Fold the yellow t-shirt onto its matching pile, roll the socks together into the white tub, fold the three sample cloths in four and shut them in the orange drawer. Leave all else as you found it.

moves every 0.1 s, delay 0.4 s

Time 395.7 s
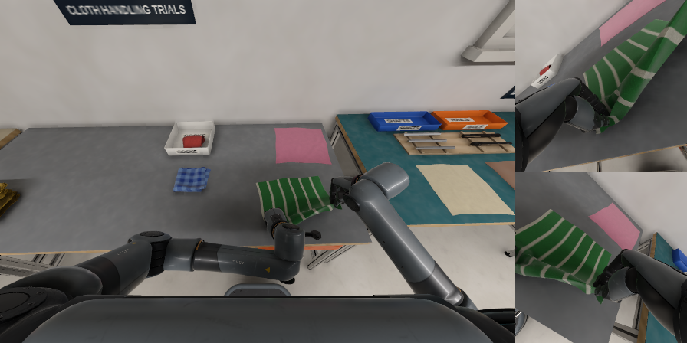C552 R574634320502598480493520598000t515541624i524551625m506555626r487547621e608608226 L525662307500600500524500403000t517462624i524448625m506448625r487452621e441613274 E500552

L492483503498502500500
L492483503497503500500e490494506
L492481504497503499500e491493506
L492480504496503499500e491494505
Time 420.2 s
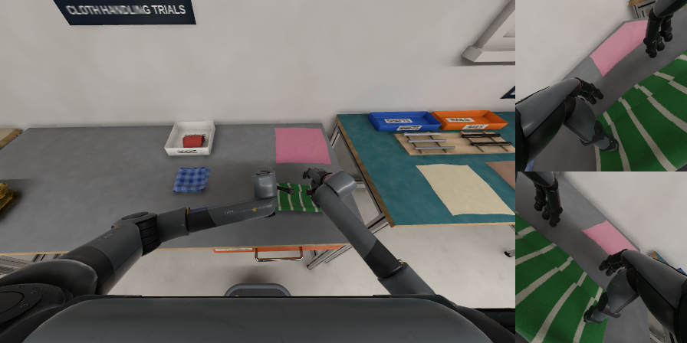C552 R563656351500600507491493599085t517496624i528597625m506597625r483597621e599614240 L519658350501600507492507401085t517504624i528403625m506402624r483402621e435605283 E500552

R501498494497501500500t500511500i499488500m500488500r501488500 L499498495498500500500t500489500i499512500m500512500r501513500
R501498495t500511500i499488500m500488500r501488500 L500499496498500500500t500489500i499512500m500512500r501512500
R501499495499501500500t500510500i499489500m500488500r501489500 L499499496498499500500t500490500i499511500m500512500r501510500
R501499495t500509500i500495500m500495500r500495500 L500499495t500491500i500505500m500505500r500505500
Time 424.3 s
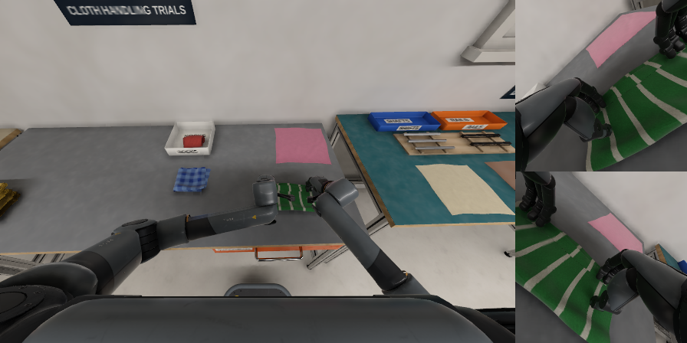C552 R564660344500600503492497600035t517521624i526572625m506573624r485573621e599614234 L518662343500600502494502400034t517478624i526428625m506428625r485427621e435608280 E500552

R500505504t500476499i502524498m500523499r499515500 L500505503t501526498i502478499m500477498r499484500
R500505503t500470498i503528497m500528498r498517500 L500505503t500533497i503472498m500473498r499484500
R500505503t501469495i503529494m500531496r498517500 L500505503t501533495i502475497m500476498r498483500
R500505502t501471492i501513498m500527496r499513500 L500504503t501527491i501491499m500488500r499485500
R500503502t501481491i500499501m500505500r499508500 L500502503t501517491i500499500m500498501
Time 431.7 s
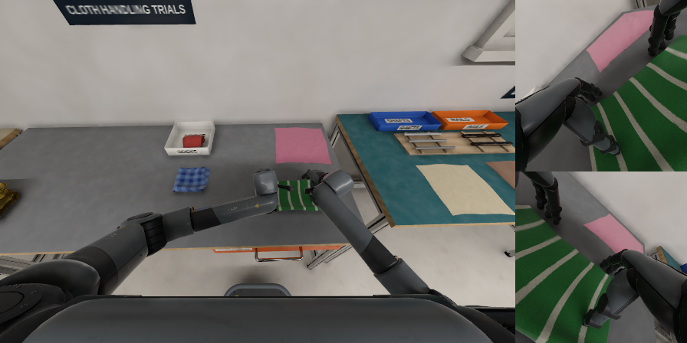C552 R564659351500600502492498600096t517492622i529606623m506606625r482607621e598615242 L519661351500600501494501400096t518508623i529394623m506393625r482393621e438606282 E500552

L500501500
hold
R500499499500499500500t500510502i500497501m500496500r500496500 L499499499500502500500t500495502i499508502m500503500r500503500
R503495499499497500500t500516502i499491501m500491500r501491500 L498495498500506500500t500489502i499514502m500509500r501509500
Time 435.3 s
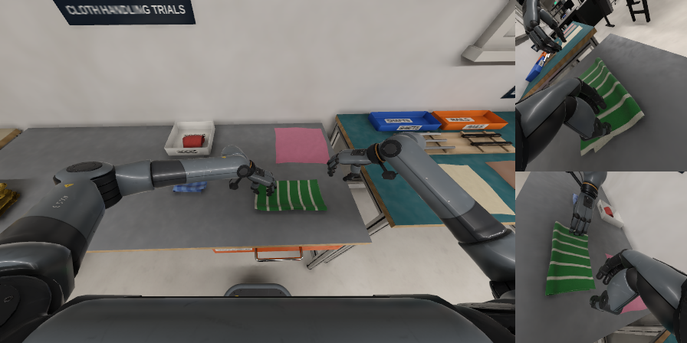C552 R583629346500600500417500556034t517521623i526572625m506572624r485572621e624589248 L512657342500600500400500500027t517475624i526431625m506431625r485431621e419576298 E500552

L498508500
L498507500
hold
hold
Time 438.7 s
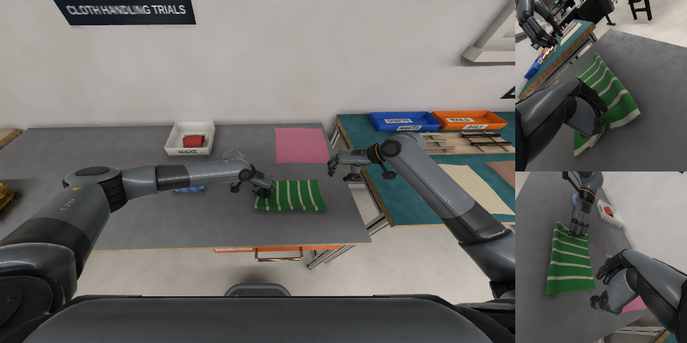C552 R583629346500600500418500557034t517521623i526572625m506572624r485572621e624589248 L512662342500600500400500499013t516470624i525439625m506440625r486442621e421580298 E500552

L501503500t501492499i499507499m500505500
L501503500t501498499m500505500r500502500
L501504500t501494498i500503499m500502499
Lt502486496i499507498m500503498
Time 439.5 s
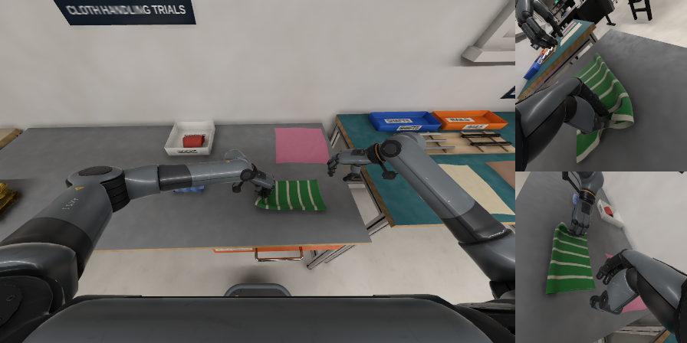C552 R583629346500600500418500557034t517521623i526572625m506572624r485572621e624589248 L514662342500600500400500499000t516465624i524448625m506450625r487453621e422580298 E500552

L498496499
L497489499
L496483500500501499500
L494481499
L493481499
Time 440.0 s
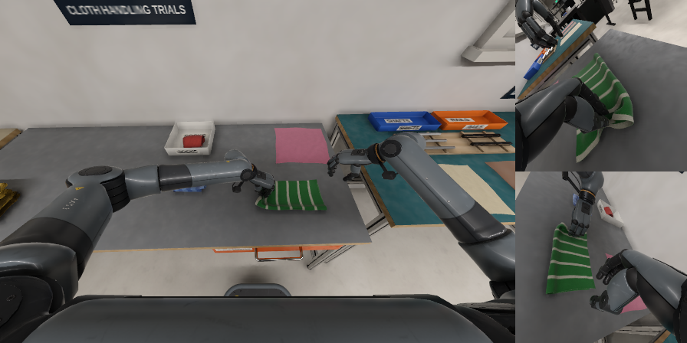C552 R583629346500600500418500557034t517521623i526572625m506572624r485572621e624589248 L514662342500600500400500499000t516463624i524448625m506449625r487453621e422580298 E500552

L491484500
L488486500
L486487500
L482488500
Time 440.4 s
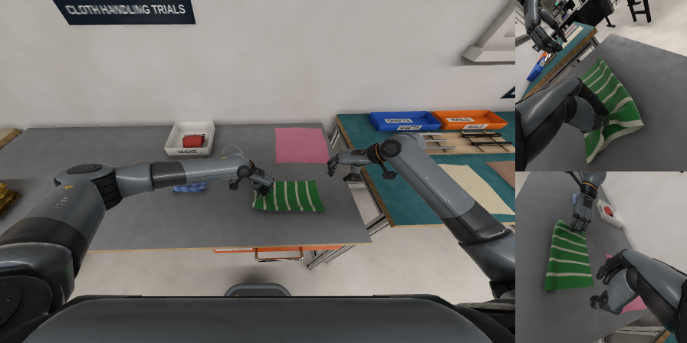C552 R583629346500600500418500557034t517521623i526572625m506572624r485572621e624589248 L512656341501600500400501499000t516463624i524448625m506449625r487453621e419577297 E500552

L478489499
L475490499
L474491500e484488492
L475493500
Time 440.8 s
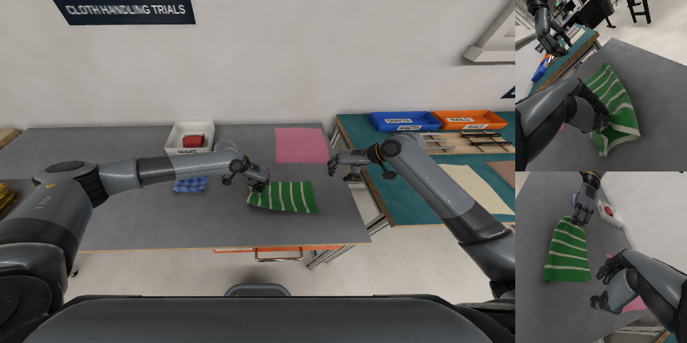C552 R583629346500600500418500557034t517521623i526572625m506572624r485572621e624589248 L507650341501600500400501499000t516463624i524448625m506449625r487453621e414573296 E500552

L476493500
L476495500500501501500
L475496500500500502500
L476496499499500503500
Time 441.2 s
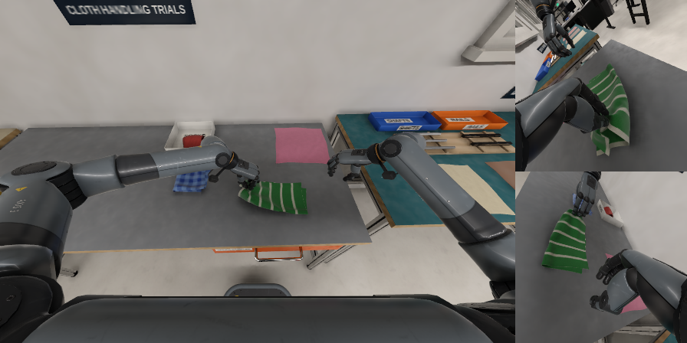C552 R583629346500600500418500557034t517521623i526572625m506572624r485572621e624589248 L497645341501600500400501499000t516463624i524448625m506449625r487453621e406569292 E500552

L477496500500500503500
L478497500500500503500
L478498500500500503500
L479498500500500504500
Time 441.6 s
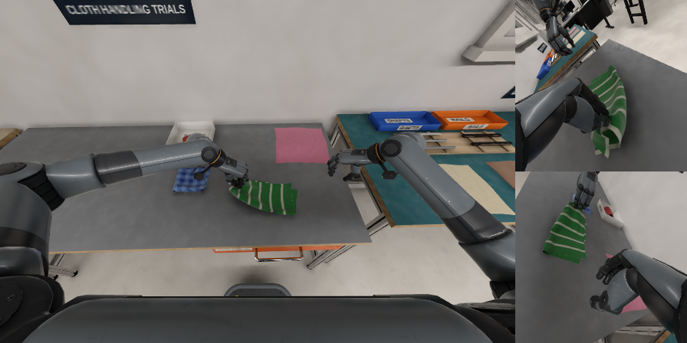C552 R583629346500600500418500557034t517521623i526572625m506572624r485572621e624588248 L486643341500600500400500500000t516463624i524448625m506449625r487453621e400565287 E500552

L480498500499500505500
L482498500499500505500e496491497
L485498500500500505500e497491498
L487499499500500506500e498493499
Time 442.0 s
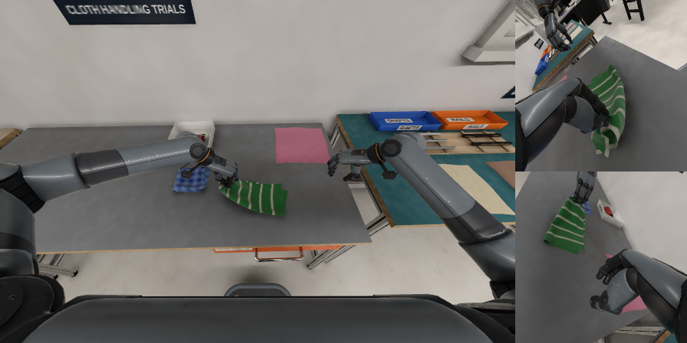C552 R583629346500600500418500557034t517521623i526572625m506572624r485572621e624588248 L476641341495600500400495500000t516463624i524448625m506449625r487453621e396562284 E500552

L489499500500500506500
L493499500
hold
hold
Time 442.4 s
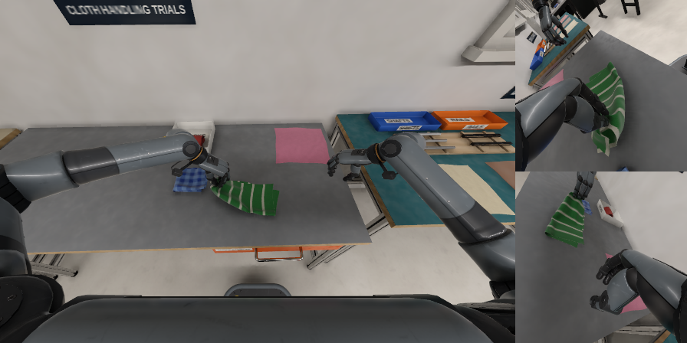C552 R583629346500600500418500557034t517521623i526572625m506572624r485572621e624589248 L468641341488599500401488500000t516463624i524448625m506449625r487453621e395559282 E500552

hold
hold
hold
hold
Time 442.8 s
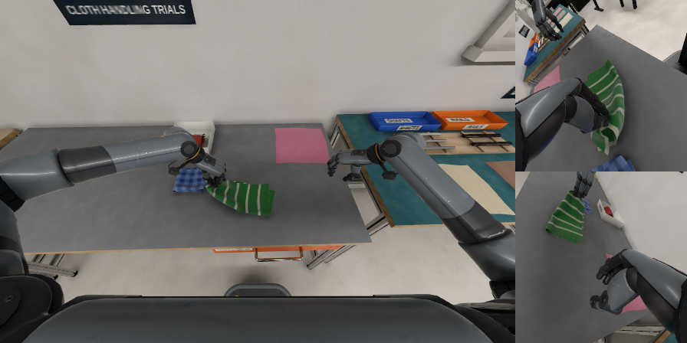C552 R583629346500600500418500557034t517521623i526572625m506572624r485572621e624589248 L465640341483599500401483500000t516463624i524448625m506449625r487453621e394558282 E500552

hold
L500500500
Rr500499500
R494500500500503500500t500502500i500499500r500498500
R485500501500506500500t501510498i500495499m500497499
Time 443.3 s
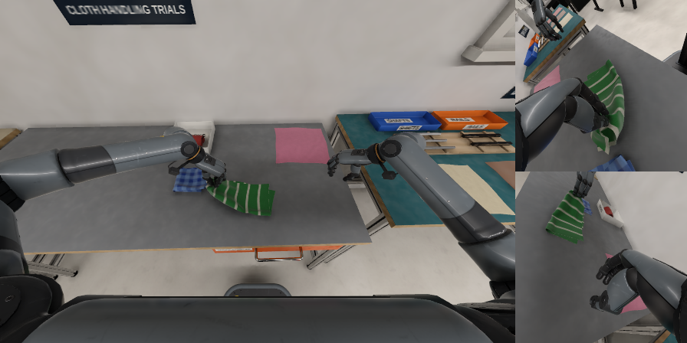C552 R583629346500600500418500557034t517521623i526572625m506572624r485572621e624589248 L465640341483599500401483500000t516463624i524448625m506449625r487453621e394558282 E500552

R477501502500509500500t500503500i500499500m500499500
R472502503500510500500t501509498i500495499m500497499
R468503503500511500500t499496501i500502501m500501501
R467504502500513500500i500501501m500500501
R465505503500514500500
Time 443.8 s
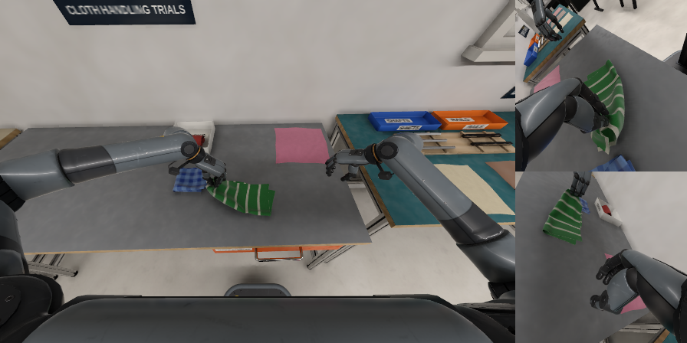C552 R580630346500600500420500560030t517524623i526570624m506571624r485571621e623589248 L465640341483599500401483500000t516463624i524448625m506449625r487453621e394558282 E500552

R464506503501514500500
R463507503501514500500
R462509503500515500500
R463510503500515500500
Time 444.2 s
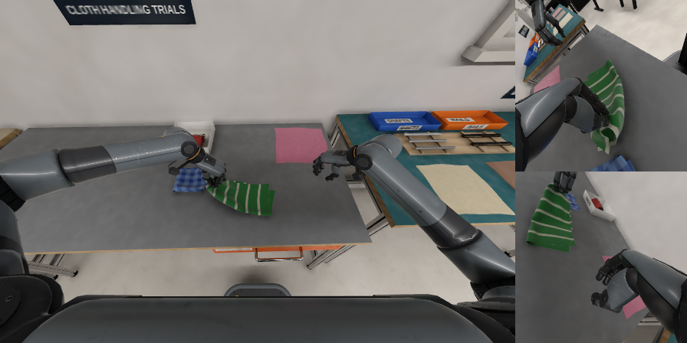C552 R567631347500600499432501573028t517526623i526570625m506570625r485571621e620594250 L465640341483599500401483500000t516463624i524448625m506449625r487453621e394558282 E500552

R464510502501514500500
R465511502501514499500
R466513502500514499500
R467514502500513500500
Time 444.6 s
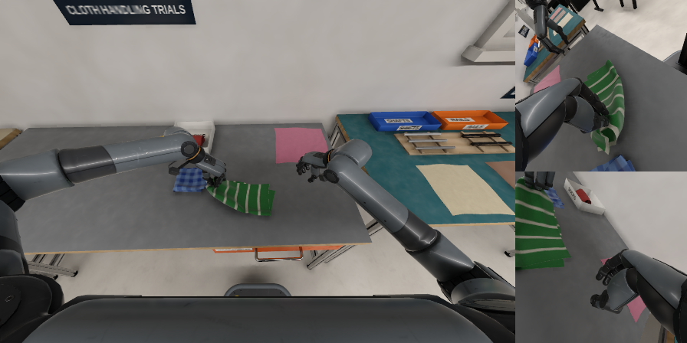C552 R551634349500600499449501586030t517524623i526570625m506570625r485571621e612602254 L465640341483599500401483500000t516463624i524448625m506449625r487453621e394558282 E500552

R469517502500512500500
R472518502501511500500
R474519501501510500500
R477519501500510500500
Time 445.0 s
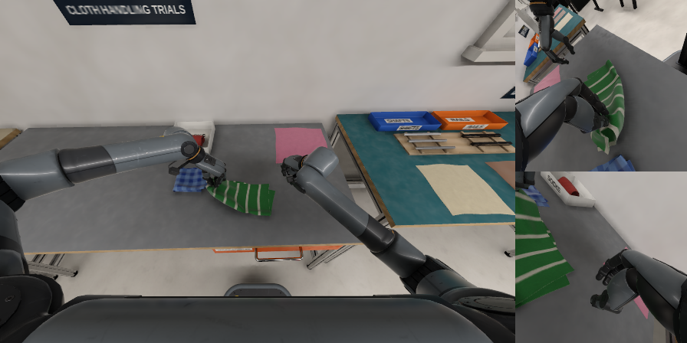C552 R536639350500600499469501595030t517524623i526570625m506570625r485571621e599610258 L465640341483599500401483500000t516463624i524448625m506449625r487453621e394558282 E500552

R479518501500509500500
R482516501500507500500
R485514501501506500500
R490510500501505500500
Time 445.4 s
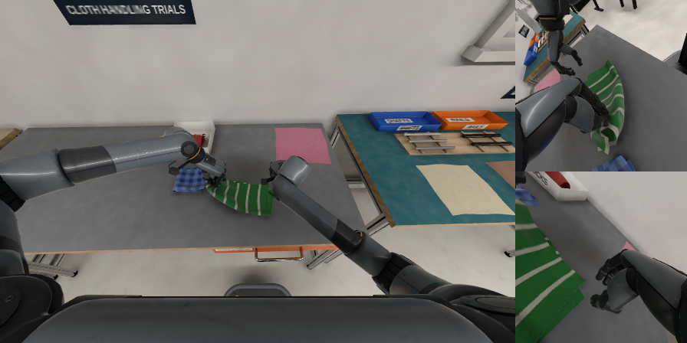C552 R524646351500600500486500599030t517524623i526570625m506570625r485571621e587615260 L465640341483599500401483500000t516463624i524448625m506449625r487453621e394558282 E500552

hold
R500501500
hold
R500500500
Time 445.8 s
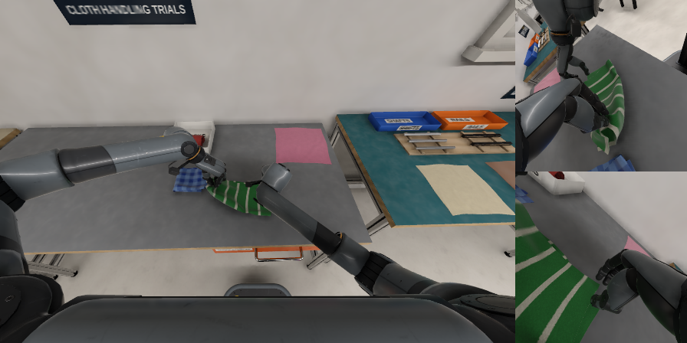C552 R516654351500600500498500600030t517524623i526570625m506570625r485571621e578618261 L465640341483599500401483500000t516463624i524448625m506449625r487453621e394558282 E500552

R500501500
R499503500
R499505500
R499506499
R499506499
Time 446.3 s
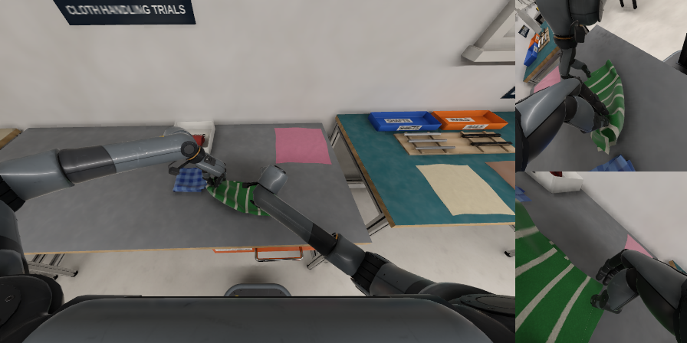C552 R514655351500600500500500600030t517524623i526570625m506570625r485571621e577618261 L465640341483599500401483500000t516463624i524448625m506449625r487453621e394558282 E500552

R499506500499499500500
R499504500
R499501500500500500500
hold
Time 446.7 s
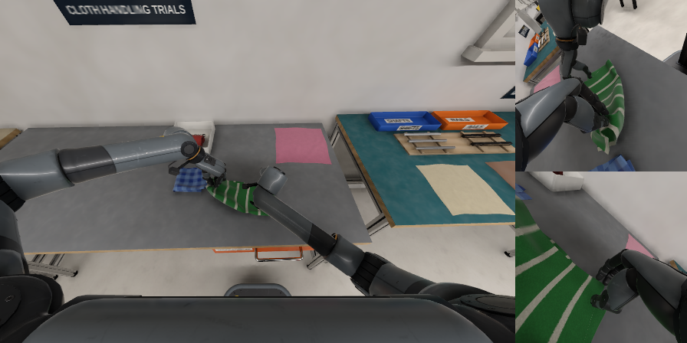C552 R514657351500600500500500600030t517524623i526570625m506570625r485571621e577618261 L465640341483599500401483500000t516463624i524448625m506449625r487453621e394558282 E500552

hold
hold
R500502500
R500504500
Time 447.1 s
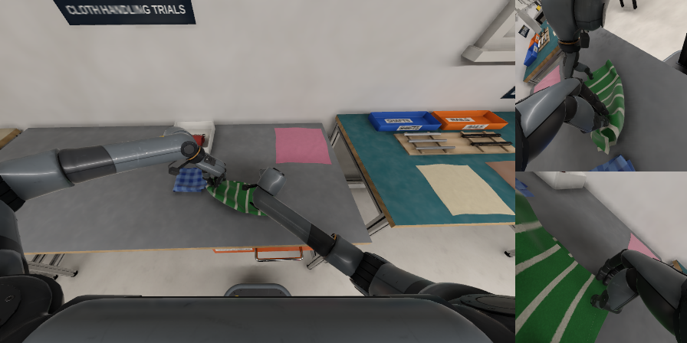C552 R514658351500600499499501600030t517524623i526570625m506570625r485571621e576618261 L465640341483599500401483500000t516463624i524448625m506449625r487453621e394558282 E500552

R500506500
R500506500
R500506500
R501507499
R501506499t501500500i500501500m500501500
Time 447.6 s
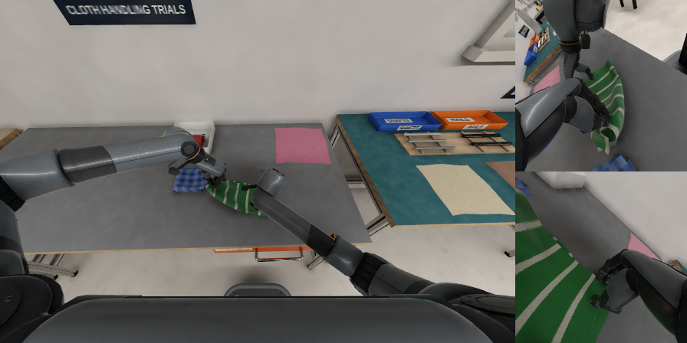C552 R514659351500600499499501600030t517524623i526570625m506570625r485571621e576618261 L465640341483599500401483500000t516463624i524448625m506449625r487453621e394558282 E500552

R501505500
hold
R501504499
Ri500501500m500501500
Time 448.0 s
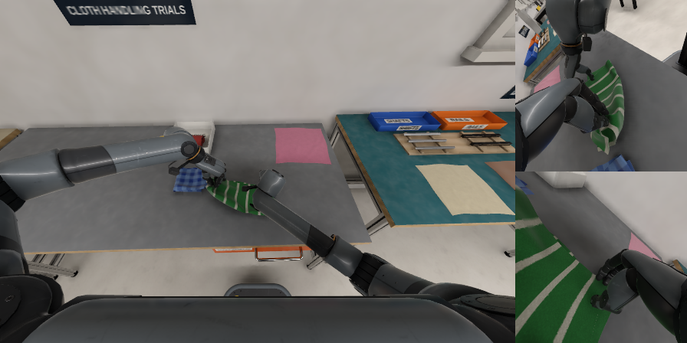C552 R514660352500600500499500600030t516523623i526570625m506569625r485571621e576618261 L465640341483599500401483500000t516463624i524448625m506449625r487453621e394558283 E500552

hold
R500503500t501500501m500501500
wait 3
Rt501502500r500499500
R501504499t501506500i500495500m500495500r500495500
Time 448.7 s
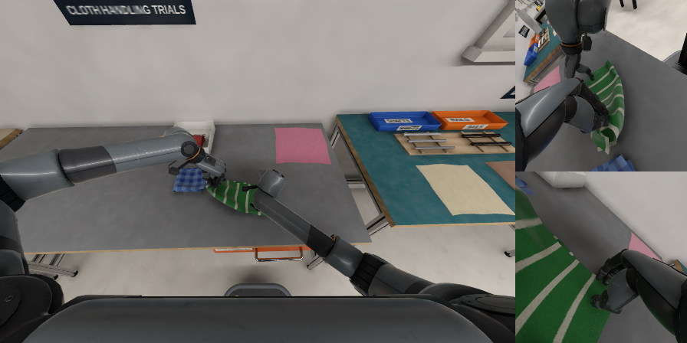C552 R514660352500600500499500600030t516524623i526570625m506570624r485571621e576618261 L465640341483599500401483500000t516463624i524448625m506449625r487453621e394558282 E500552

R501503498r500495500
R501503498t500506500i500495500m500495500r500494500
R500504498t500506499i500495500m500495500r500494500
R500503498t500506499i500495500m500495500r501494500
R501503498t501506500i500495500m500495500r501494500
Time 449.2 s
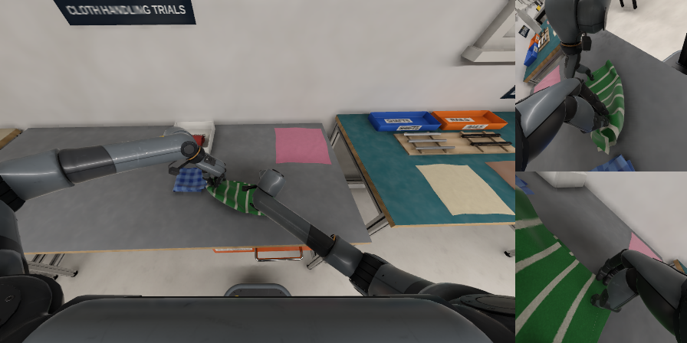C552 R514660351500600499499501600026t517525624i525568625m506568624r486568621e576618261 L465640341483599500401483500000t516463624i524448625m506449625r487453621e394558282 E500552

R501503498i499495500m500495500r501494500
R501503498t500505500i499495500m500495500r501494500
R501504498t500506500i499494500m500495500r501494500
R501504497t500507500i499493500m500494500r501494499
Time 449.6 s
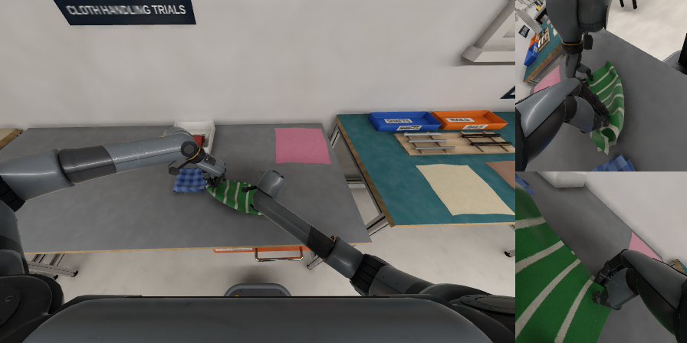C552 R514660350500600499499501600014t516531624i525562625m506562624r486560621e576619260 L465640341483599500401483500000t516463624i524448625m506449625r487453621e394558282 E500552

R501504497t500508499i499492499m500494499r501494499
R501504497t500508499i499492498m500494499
Rt500503499m500493499
Ri500497499
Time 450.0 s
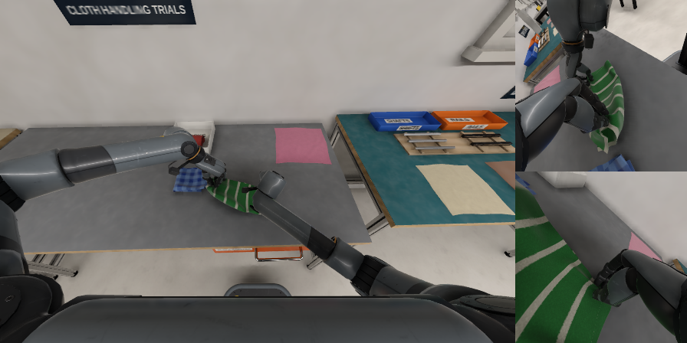C552 R514660350500600500499500600006t517535624i524557625m506557625r487553621e576619260 L465640341483599500401483500000t516463624i524448625m506449625r487453621e394558282 E500552

Rt500509497i500495498m500497498
Rt501517495i499491497m500497497
Rt502523492i499488495m500495496
Rt502523492i499487495
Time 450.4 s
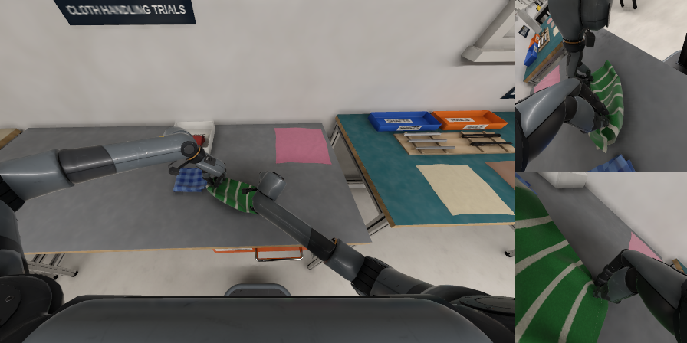C552 R514660349500600500499500600000t517537625i524553625m506553626r487548620e577619259 L465640341483599500401483500000t516463624i524448625m506449625r487453621e394558282 E500552

Rm500493497
hold
hold
hold
R503498501 L501500503
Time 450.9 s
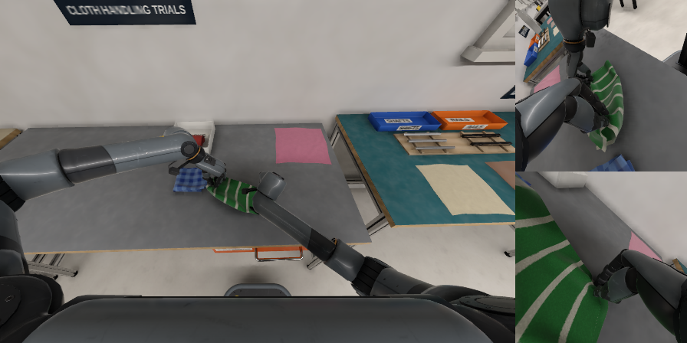C552 R514660349500600500499500600000t517539624i524553626m506554625r487548620e577619259 L465640341483599500401483500000t516463624i524448625m506449625r487453621e394558282 E500552

R505492503 L503500505500500499500
R506487505 L504499506
R507484505 L505499505
R508485506 L505498506500499499500
R509488508 L506499507
R510489509 L507499507
R511490510 L507499508
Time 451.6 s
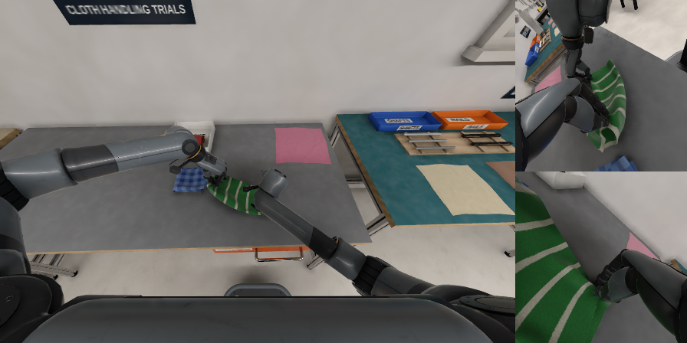C552 R515657349500600499499501600000t517539624i524554626m506554625r487548620e577619259 L466640343484599500401484500000t516463624i524448625m506449625r487453621e395559283 E500552

R513490511 L507499508501499499500
R514491512 L508499507
R515492512 L507499506500499500500
R514493512 L507499506500499500500
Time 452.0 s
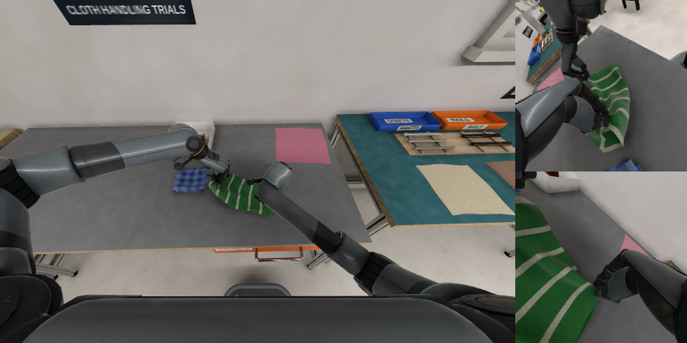C552 R519651353500600499499501600000t517540624i524554626m506554625r487548620e579617261 L468640346485599499401485499000t516463624i524448625m506449625r487453621e397560285 E500552

R514495512 L507500506
R513497512 L506500505500499500500
R512498511501500500500 L506499504
R510498509 L505499503
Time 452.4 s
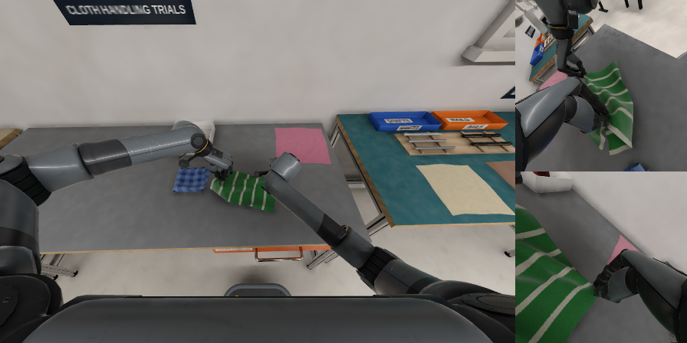C552 R525648358500600499499501600000t517540624i524554626m506554625r487548620e581616264 L471640349485599500401485498000t516463624i524448625m506449625r487453621e399561288 E500552

R506499505
hold
hold
hold
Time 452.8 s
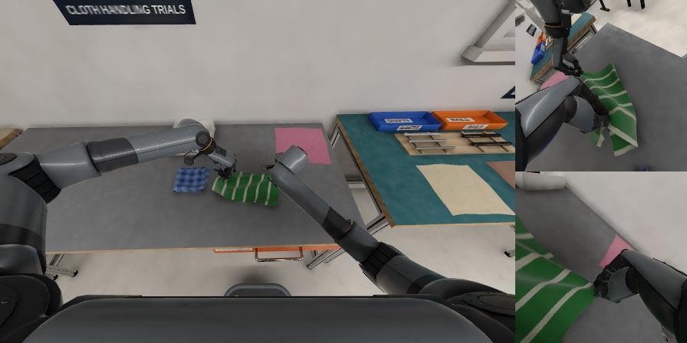C552 R530646363500600500499500600000t517540624i524554626m506554625r487548620e583614266 L474639351486599499401486497000t516463624i524448625m506449625r487453621e402562290 E500552

hold
hold
hold
L500500500
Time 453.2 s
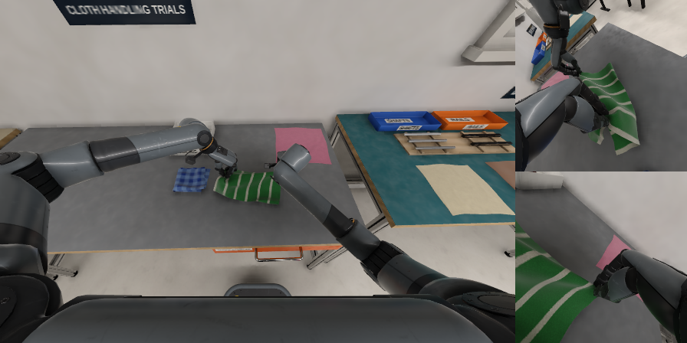C552 R532646364500600500499500600000t517540624i524554626m506554625r487548620e583614266 L475639352486599499401486496000t516463624i524448625m506449625r487453621e402562290 E500552

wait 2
R501502500 L501504500500499499500
R502503500 L501507501500499498500
R502504500 L501510501500500498500
R502504500 L501511501501500498500
R503504500 L501512500501500498500
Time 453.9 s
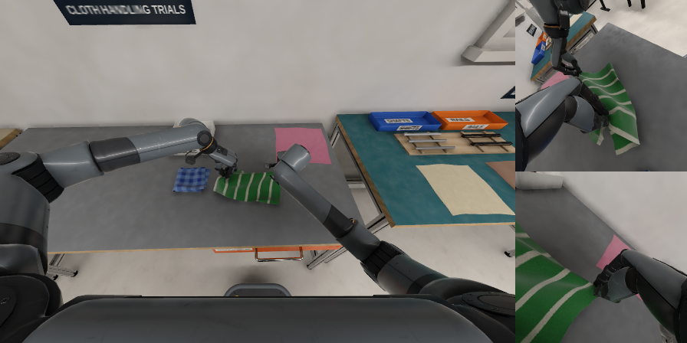C552 R532646364500600500499500600000t517540624i524554626m506554625r487548620e583614266 L475639352486599499401486496000t516463624i524448625m506449625r487453621e402562290 E500552

R503504499 L501513500500500497500
R504504499 L502514500500500497500
R504505500 L502514499500500497500e502505500
R504505499 L502514498500500497500
